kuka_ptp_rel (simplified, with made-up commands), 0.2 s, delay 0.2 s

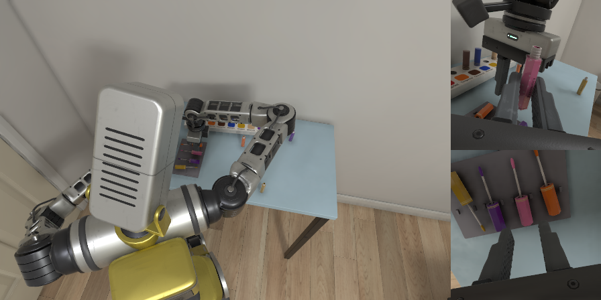R joints 95 57 -105 114 -92 79 -3, 401 -235 76, 0 0 -100, 86 -50 0, 30. L joints 42 21 -64 98 -59 30 -72, 388 -143 149, -2 -100 0, -100 2 0, 15. Torso joints 354. Base. Camera -216 -89 999, 50 -22 -84, -35 -94 3

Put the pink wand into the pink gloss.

R: PTP_REL {A1 -1.69, A2 -0.21, A3 -0.66, A4 -0.38, A5 -1.62, A6 -1.56, A7 0.13}
L: PTP_REL {A1 -0.68, A2 -0.23, A3 0.25, A4 -0.56, A5 0.17, A6 0.41, A7 -0.96}
L: GRIP(0.0)
SET_torso({t1 4.6})
